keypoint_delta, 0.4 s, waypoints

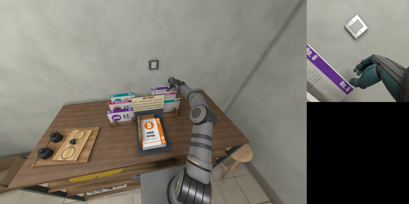R 147 487 782, -7 82 56, -12 -57 82, 19, tips 13 23 105, 18 55 106, 3 55 105. Base. Camera 695, 0 67 74, 100 0 0

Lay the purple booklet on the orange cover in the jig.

R507507506493495509492486513t500500500m500500500 B500500500
